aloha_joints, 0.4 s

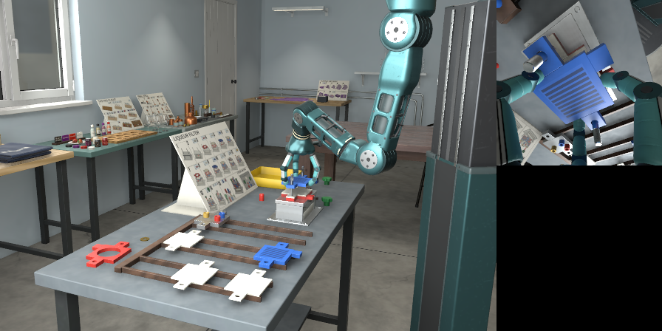R joints 49 4 117 -25 -88 -145, 277 -296 922, 0 0 -100, 1 100 0, 83, tips 0 -57 152, 34 20 152, -45 26 152. Torso joints 756. Base. Camera 615 1201 1316, -11 -97 -22, -99 11 1
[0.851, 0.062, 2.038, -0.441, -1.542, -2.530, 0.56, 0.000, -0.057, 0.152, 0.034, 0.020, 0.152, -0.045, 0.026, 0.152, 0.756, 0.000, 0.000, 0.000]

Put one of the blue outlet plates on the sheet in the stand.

[0.850, 0.031, 1.965, -0.446, -1.447, -2.484, 0.46, 0.000, -0.028, 0.148, 0.001, 0.004, 0.138, -0.007, 0.011, 0.141, 0.756, 0.000, 0.000, 0.000]
